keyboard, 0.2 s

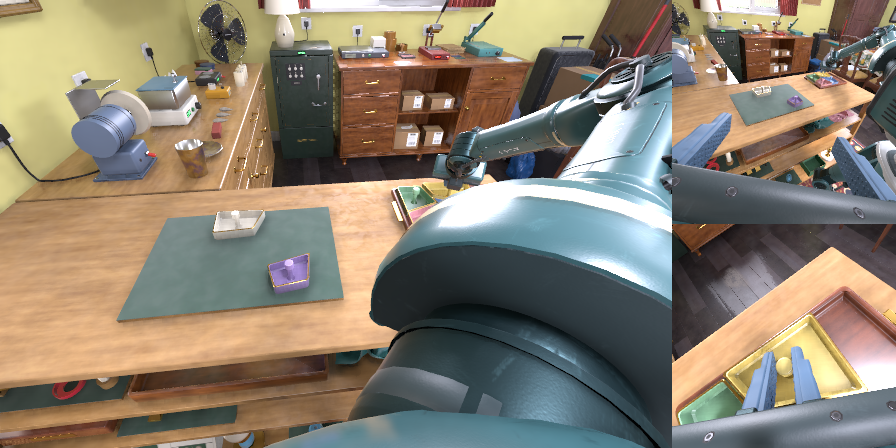R 315 432 690, 23 75 62, 93 1 -36, 17. L -434 128 -113, 42 28 86, 87 13 -47, 110. Base. Head -52 40. Camera 492, 0 64 77, 100 0 0

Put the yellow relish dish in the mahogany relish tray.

R> a3 f5 w1 x17
